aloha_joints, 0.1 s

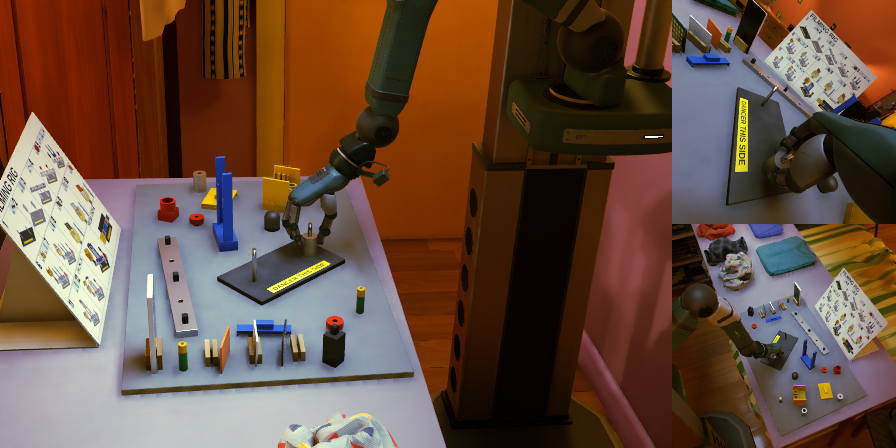R joints 83 48 121 -27 3, 141 -498 54, 4 -2 -100, 8 -100 3, 18, tips 14 30 124, 21 63 125, 4 61 125. Torso joints 715. Base. Camera 1675 -648 885, -88 11 -46, 11 99 4
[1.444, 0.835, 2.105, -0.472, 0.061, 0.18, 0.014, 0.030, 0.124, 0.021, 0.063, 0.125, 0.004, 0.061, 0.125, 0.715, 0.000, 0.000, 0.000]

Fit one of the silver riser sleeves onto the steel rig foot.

[1.447, 0.836, 2.105, -0.473, 0.059, 0.05, 0.015, 0.029, 0.124, 0.021, 0.064, 0.125, 0.004, 0.062, 0.125, 0.715, 0.000, 0.000, 0.000]
